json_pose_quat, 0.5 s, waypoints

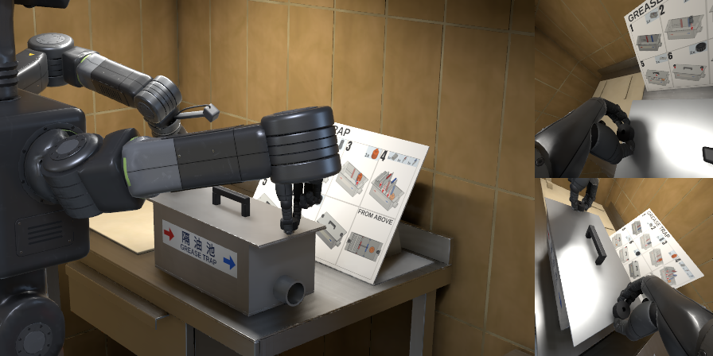R 450 -196 174, 0 0 -100, 78 62 0, 26, tips 14 27 125, 24 68 126, 6 68 126, -10 40 66, -21 39 59. L 455 140 174, 0 0 -100, -78 -62 0, 28, tips 16 -26 124, 24 -68 126, 6 -69 125, -10 -40 66, -21 -39 59. Base. Camera -600 -1310 723, 64 71 -29, 75 -66 1
{"right": {"position": [0.450, -0.196, 0.174], "rotation": [0.001, -0.435, -0.900, 0.001], "gripper": 0.026, "thumb": [0.014, 0.027, 0.125], "index": [0.024, 0.068, 0.126], "middle": [0.006, 0.068, 0.126], "ring": [-0.010, 0.040, 0.066], "little": [-0.021, 0.039, 0.059]}, "left": {"position": [0.455, 0.140, 0.174], "rotation": [0.001, -0.900, 0.435, 0.000], "gripper": 0.028, "thumb": [0.016, -0.026, 0.124], "index": [0.024, -0.068, 0.126], "middle": [0.006, -0.069, 0.125], "ring": [-0.010, -0.040, 0.066], "little": [-0.021, -0.039, 0.059]}, "base": [0.000, 0.000, 0.000]}

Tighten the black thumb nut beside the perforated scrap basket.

{"right": {"rotation": [0.003, -0.763, -0.646, 0.003], "gripper": 0.008, "thumb": [0.018, 0.054, 0.115], "index": [0.021, 0.052, 0.121], "middle": [0.005, 0.054, 0.120], "ring": [-0.010, 0.040, 0.061], "little": [-0.020, 0.040, 0.054]}, "left": {"position": [0.455, 0.140, 0.175], "rotation": [-0.001, -0.648, 0.761, -0.001], "gripper": 0.009, "thumb": [0.017, -0.046, 0.118], "index": [0.023, -0.057, 0.122], "middle": [0.006, -0.057, 0.121], "ring": [-0.010, -0.040, 0.061], "little": [-0.020, -0.039, 0.056]}}
